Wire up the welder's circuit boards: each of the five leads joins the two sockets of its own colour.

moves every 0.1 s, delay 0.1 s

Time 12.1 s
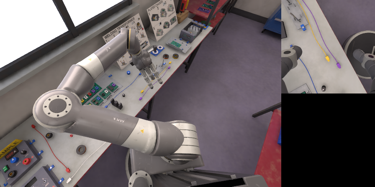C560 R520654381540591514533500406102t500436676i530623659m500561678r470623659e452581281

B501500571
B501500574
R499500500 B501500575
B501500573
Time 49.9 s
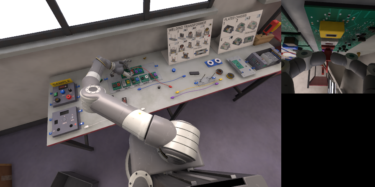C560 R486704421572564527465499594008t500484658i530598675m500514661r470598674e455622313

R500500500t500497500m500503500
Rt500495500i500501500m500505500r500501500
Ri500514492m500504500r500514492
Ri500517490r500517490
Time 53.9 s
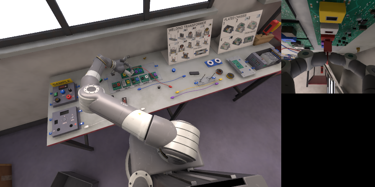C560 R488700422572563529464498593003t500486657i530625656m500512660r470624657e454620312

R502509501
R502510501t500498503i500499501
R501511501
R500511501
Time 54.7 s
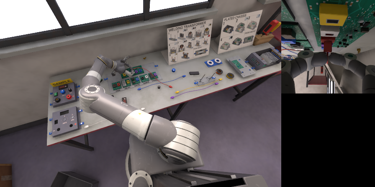C560 R489702423572563529464498593002t500487657i530624657m500512660r470624657e455621313

Rt500495505m500502500
R500506501t500485505m500510500
R500503500t500482505m500510500
R501502499t500482505m500508500
Rt500485503
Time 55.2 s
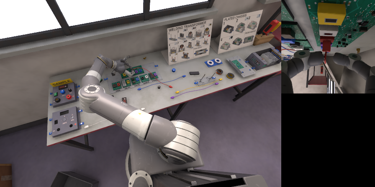C560 R489702422572563529464498593025t500473661i530624657m500521660r470624657e455621312

R500499500t500499498
R500498500t500505497
R499496500t500506498
R497493499t500504499
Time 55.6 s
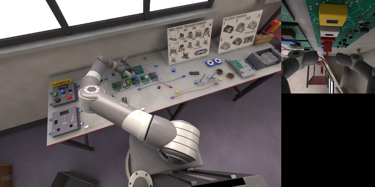C560 R489701422572563529464497593027t500473658i530624657m500523660r470624657e454620312

R493488496
R488483493
R489475488t500501500
R495466482
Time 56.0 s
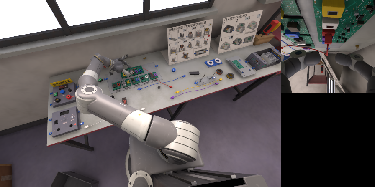C560 R485694419572563529464497593025t500474658i530624657m500523660r470624657e453615307

R501468483503504501500
R505481490508510503500
R508491495511514503500
R510492495512517503500
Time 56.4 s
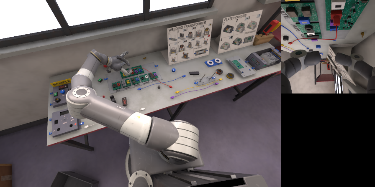C560 R487684413573563527476486596025t500475658i530624657m500523660r470624657e451609302

R511492494514519505500
R514492494516521505500
R516492494517522504500
R516493494517522504500
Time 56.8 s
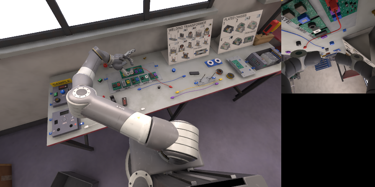C560 R493680411575563519509462592025t500475658i530624657m500523660r470624657e451610303

R517494494517522504500
R518495494518523503500
R518495494518523503500
R518496494518522503500
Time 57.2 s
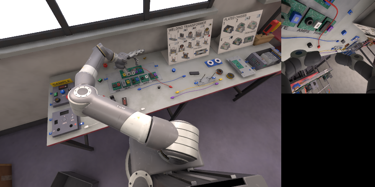C560 R500678408577563510540440569025t500475658i530624657m500523660r470624657e452611305

R519496494518522502500
R520497494518523501500
R520498495518523501500
R520498495517523500500e504507509
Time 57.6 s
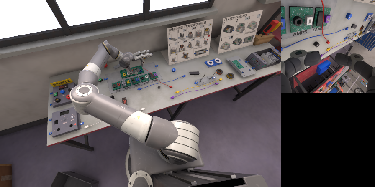C560 R509676405577564501560427532025t500475658i530624657m500523660r470624657e453612308

R520499494517523500500
R521500494518523500500
R522499494518523499500
R521501494517522498500
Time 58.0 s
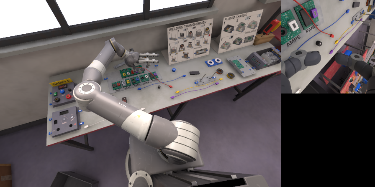C560 R518675402575565491564424488025t500475658i530624657m500523660r470624657e454613312

R522502495517523498500
R522502494517523498500
R523502494518523497500
R523503494518523497500
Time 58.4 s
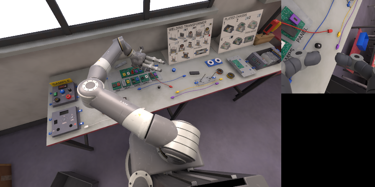C560 R528676399573566483549431446025t500475658i530624657m500523660r470624657e457615316

R522504494517523497500
R523505494516523496500
R524506494516523495500
R524507494516523495500
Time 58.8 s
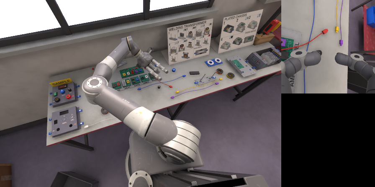C560 R538678396569568474520448417025t500475658i530624657m500523660r470624657e460617321

R524508494516523495500
R524510494516524495500
R524511494515523494500
R523512494514521494500e511511514
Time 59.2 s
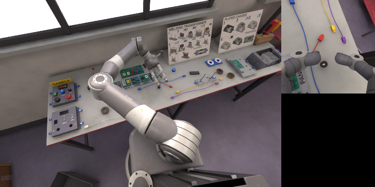C560 R549683394564569467484470406025t500475658i530624657m500523660r470624657e464620328

R521513495512519495500e511511513
R518514495511517495500
R518518495509514496500
R518521495506510497500
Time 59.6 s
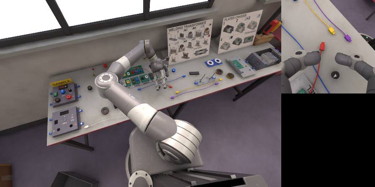C560 R558691391560571462457488410025t500475658i530624657m500523660r470624657e469625332

R516525496503506499500
R513528497
R509526498
R504521499
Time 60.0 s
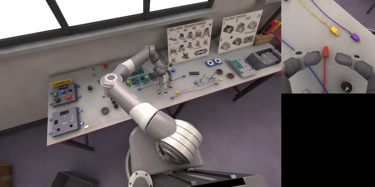C560 R563702390558571460452491413025t500475658i530624657m500523660r470624657e472631335

R501512499
hold
hold
R500501500
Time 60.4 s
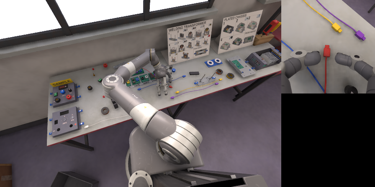C560 R564706390558571461452491413025t500475658i530624657m500523660r470624657e472633335

R502505498
R504509496
R504510497
R503510498501501499500
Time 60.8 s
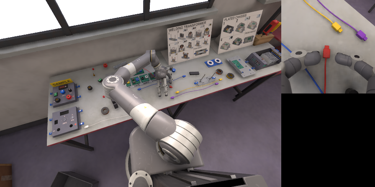C560 R565709388558571461452491413025t500475658i530624657m500523660r470624657e473635335

R501508499
R500506499500500500500
Rr500501499
Rr500501499
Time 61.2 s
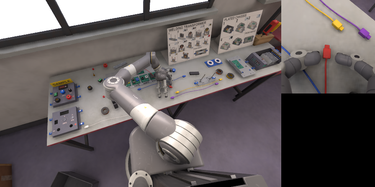C560 R565711388558571461452491413025t500475658i530624657m500523660r470625656e473636335

R500501500r500501499
Rr500501499
Rt500504500m500496500r500499502
Rt500505500m500495500
Rm500495500
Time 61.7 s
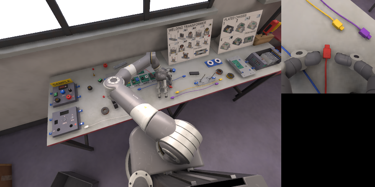C560 R565712388558571461452491413019t500477658i530624657m500520660r470627655e473636335

Rt500504500m500495500
Rt500503500m500495500
Rt500504500m500495500
Rt500504499m500495500
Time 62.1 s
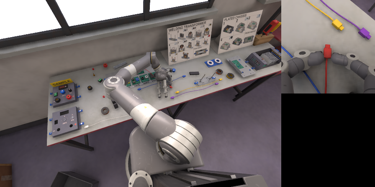C560 R565712388558571460452491413009t500482659i530624657m500514660r470626655e473636335

Rt500500499m500499499
Rt500502498i500498502m500495497r500497503
Rt500503498i500496504m500494497r500496504
Rr500495504
Rt500504498i500498502m500494497r500495504
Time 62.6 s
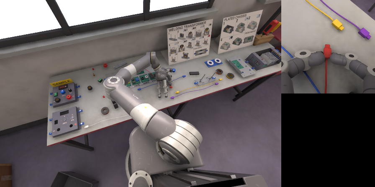C560 R565712388558571460452491413008t500482658i530622659m500513660r470625656e473636336

Ri500499501m500493497r500495504
Rt500505498i500499501m500492496r500493506
hold
Rt500506497i500498501m500491495r500493506
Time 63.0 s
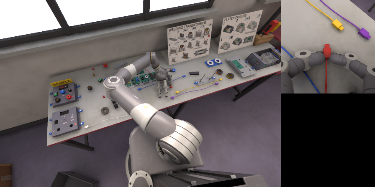C560 R565711388558571460452491413008t500482658i530620661m500513660r470624658e473636336

Rm500490495r500492506
R501500500t500507496i500499501m500489494
R500492500i500495504m500488494r500492506e496500496
R498481501e495494497
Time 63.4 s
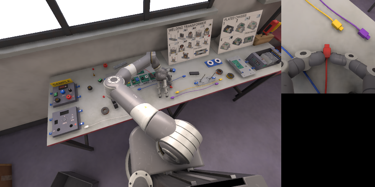C560 R565711388558571460452490413008t500482658i530618663m500513660r470620661e473635335

R493468501501499502500t500508496i500498501m500487493r500494504e492482496
R488459500502498506500t500509495i500498502m500486492r500493505
R481458500502496510500i500494504r500492505
R475460500502494514500t500510494i500493505m500485491r500493505
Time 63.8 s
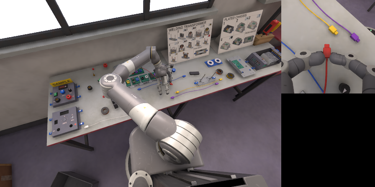C560 R561696388554576463455489411008t500482658i530614666m500513660r470611667e468623333

R471465500502494517500i500496503m500484490r500493504
R469472500501494517500t500511494i500498501m500483490r500494504
R468477500501494517500i500501499r500497502e499461492
R467480501502495517500t500512493i500502498m500482489e501464492
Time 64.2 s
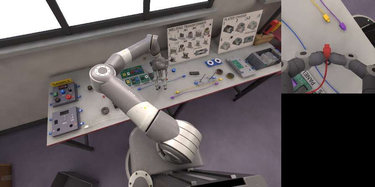C560 R547682388537588470468482407007t500482659i530607670m500513660r470603672e466603328

R466483501502495517500i500499500m500481488r500501499
R465486501502494517500
R465489501502494517500t500513492i500496502m500480487
R465491500502494517500i500496502m500479487
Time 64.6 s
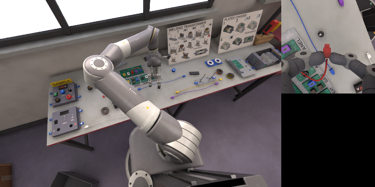C560 R531675389515596476482479404007t500482659i530607670m500513660r470603672e468587324

R465493501502494517500t500514491m500479486r500499501
R464495501502494517500e509478497
R464497501502494517500t500515491i500498501m500477485r500498501e510481499
R463499501502494518500e511482501
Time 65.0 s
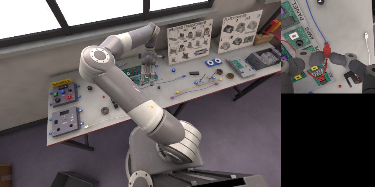C560 R514672389493598479496479402007t500482659i530603672m500513660r470603672e471577322

R464501501502494518500t500516490i500497502m500476484r500498501e511485503
R464503501502494518500e511488504
R464506501502494518500i500497502m500475483r500497501
R464508501502494517500
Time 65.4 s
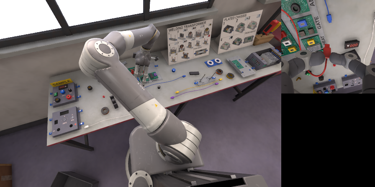C560 R497673390469593480511483402007t500482659i530601674m500512660r470601673e475571323

R464510502502494517500t500517489i500497501m500474482r500497501
R464513502502494517500
R465518501502494518500t500518488i500498501m500473480r500498501e508509516
R465522501502494517500e507515518
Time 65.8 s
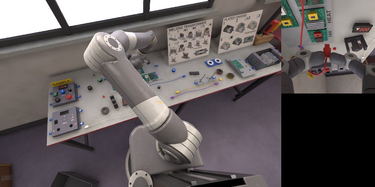C560 R480677390448583479525491403007t500482659i530597675m500512660r470598674e479572328

R467528502502495515500i500498501r500498502e505520519
R471532501501496513500e503525519
R480533500501498508500
R488531500
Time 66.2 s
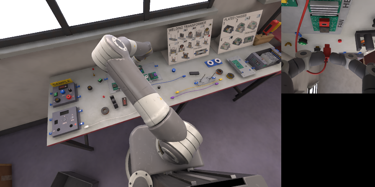C560 R466690390434571476533499406007t500482659i530596676m500512660r470596676e480582335

R494525500
R497518500
R500510500i500498501m500473482r500499500
Rt500515491i500496502m500478486r500497501
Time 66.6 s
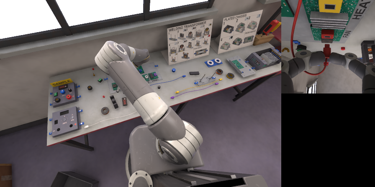C560 R463699390433570476533499406007t500482659i530595676m500512660r470595676e480588337

Rt500512493i500494502m500483490r500496501
Rt500510494i500497501m500485492
R500500500i500501500r500499500
R500504501498499502500i500503499r500502499
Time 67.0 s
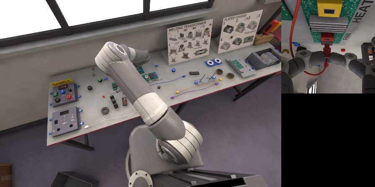C560 R463700391433570476533500406007t500482659i530590678m500512661r470591678e480588337

R501507501497499504500
R502506502498499503500
R500503500
R499503499
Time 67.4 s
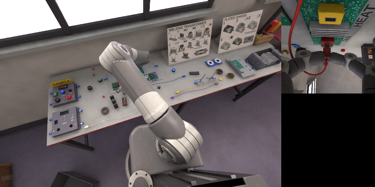C560 R463702391431567473534498406007t500482659i530593677m500512661r470593677e482591341

R500504499i500501499r500502500
R500503500
R500501500
Rt500512493i500501500m500482489
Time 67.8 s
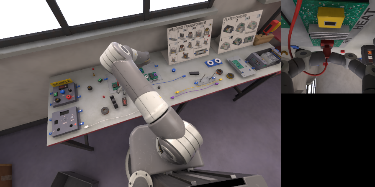C560 R463703391431567473534498406007t500482659i530594676m500512661r470595677e482591341

Rt500514492m500479487
Rt500517489i500501500m500474482r500500499
R500502499t500523484m500466473r500501499
R499504499t500526482m500463469r500501499
R499505499
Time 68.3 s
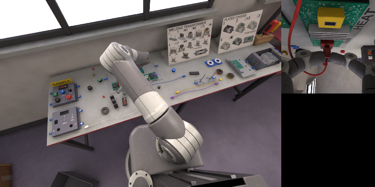C560 R463703391431567473534498406007t500482659i530595676m500513661r470595676e482591341

R499504499t500526481
R498504498m500462469r500499500
R498505498
R499504499499500500500
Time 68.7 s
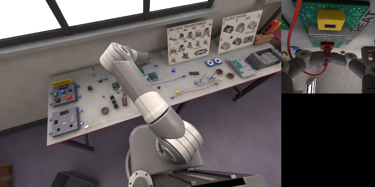C560 R463704391431567474534499406007t500482659i530595676m500513661r470594676e482592341

hold
R498503498
hold
hold
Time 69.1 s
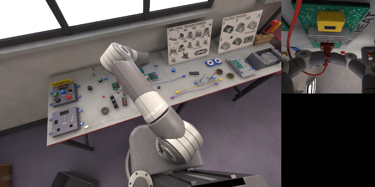C560 R463704391430567473534498406007t500482659i530595676m500513661r470594676e482592342

R499504499
R499505500
R498505500499500499500
R498505499
hold
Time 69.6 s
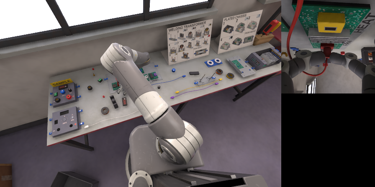C560 R463704391431567473534498406007t500483659i530595676m500513661r470594676e482592342

R498506499499500500500
hold
hold
R499503500t500524483i500502499m500465472r500503499
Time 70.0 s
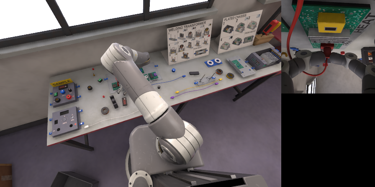C560 R463704391431567473534497406007t500483659i530595676m500513661r470594676e482593342

R499501500t500512491i500514493m500481486r500512494
Rt500498499i500517491m500502497r500522488
R499500500t500492500i500520487m500510499r500521487
Rt500491500i500514490m500511500r500516489
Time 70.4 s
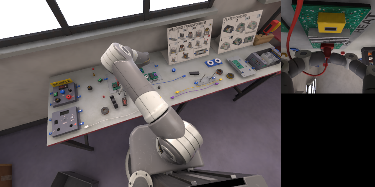C560 R463704391431567472534497406011t500481658i530612667m500515659r470614666e483592342

R501498500t500493500i500512490r500511491
R502495501t500497500i500508493m500503501
R505491502t500500499r500502498
R511487503i500502498r500502498e503494500
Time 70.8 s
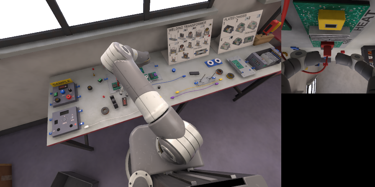C560 R464702391431567472534497406026t500475658i530624657m500523660r470623659e483591342

R517484505t500501500r500503497
R526481506
R535478505
R541478502
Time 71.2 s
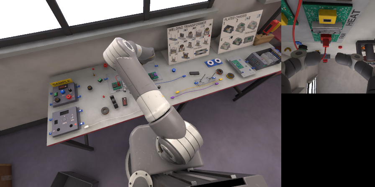C560 R475694393431567473534497406025t500475658i530624657m500523660r470622659e488586344

R545480500
R547484497499500499500e518491507
R548486496e517494507
R547488494
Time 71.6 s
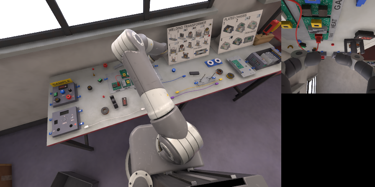C560 R496686393431567473534496406024t500475658i530625657m500523660r470622659e497581347

R548490493500499499500
R549493492
R549494492500500499500
R548495491500500499500e520503510
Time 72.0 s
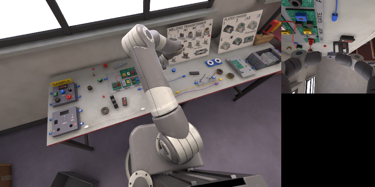C560 R518682389432568473534496406024t500475658i530625657m500523660r470622659e507579351

R549497491
R548499491500500498500
R549501490
R548502489
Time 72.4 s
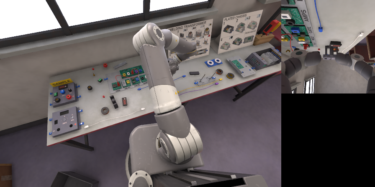C560 R540682385433570473534496406024t500475658i530625657m500523660r470622659e517581356

R548504490499500499500e527513511
R548507491e526516511
R547510490500500499500
R546514490
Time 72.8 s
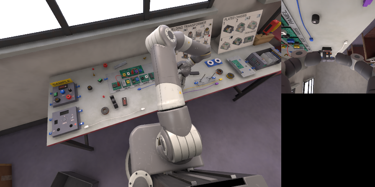C560 R562685380434570473534495406024t500475658i530625657m500523660r470622659e531587360

R544519491500500498500
R538525492
R531528493
R522529495
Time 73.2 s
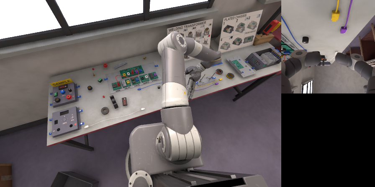C560 R579695377435571473534495406024t500475658i530625657m500523660r470622659e544598364

R513527497e510525504
R505521498
R502515499
R501508500
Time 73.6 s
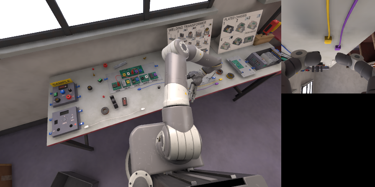C560 R583705376435571473534495406024t500475658i530625657m500523660r470622659e548606365

R500503500
hold
hold
R498504498500501500500
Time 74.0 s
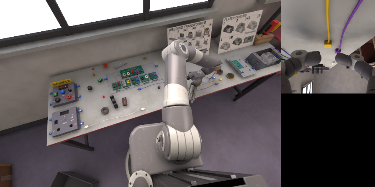C560 R583705376435571473534495406024t500475658i530625657m500523660r470622659e547607365

R496509497500502500500
R496511497
R497510498501501500500
R498508499
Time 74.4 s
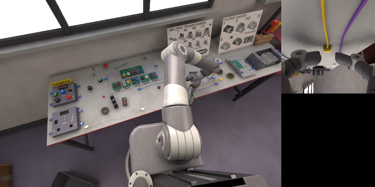C560 R581710375434571475532495405024t500475658i530625657m500523660r470622659e547609365

R499506500
R499503500
hold
R500500500
